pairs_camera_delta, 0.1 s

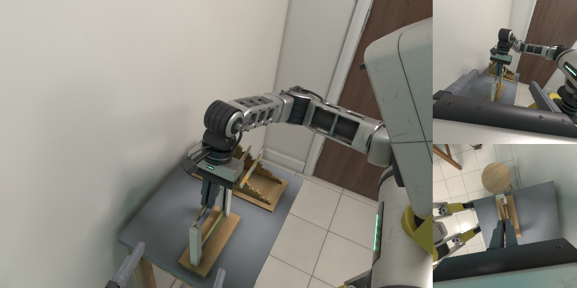R -18 128 770, -15 85 51, -87 -36 33, 5. L -54 171 481, 25 -49 84, 95 27 -13, 110. Base. Camera 1685, 3 -71 -70

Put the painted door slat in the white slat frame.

R: position x=+0 y=+3 z=+3 grip=-5 | L: position x=+0 y=+0 z=+0
